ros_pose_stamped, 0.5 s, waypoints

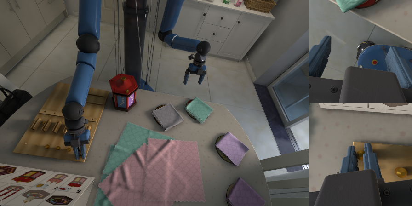R 737 -317 28, 57 0 -82, 0 -100 0, 15. L 365 340 106, 26 0 -97, 0 -100 0, 94. Base. Camera 965 -120 768, -55 22 -81, 16 98 15
right_pose: {position: {x: 0.7371, y: -0.3172, z: 0.0278}, orientation: {x: -0.954, y: 0.001, z: -0.299, w: 0.001}}
right_gripper: {position: 0.0148}
left_pose: {position: {x: 0.3646, y: 0.3397, z: 0.1065}, orientation: {x: -0.991, y: 0.002, z: -0.131, w: 0.001}}
left_gripper: {position: 0.0940}
base: {forward: 0.0000, left: 0.0000, turn_left: 0.000}

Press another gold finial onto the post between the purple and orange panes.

right_pose: {position: {x: 0.7144, y: -0.2949, z: 0.0640}, orientation: {x: -0.954, y: -0.018, z: -0.299, w: 0.007}}
right_gripper: {position: 0.0000}
base: {forward: 0.0001, left: 0.0000, turn_left: 0.000}
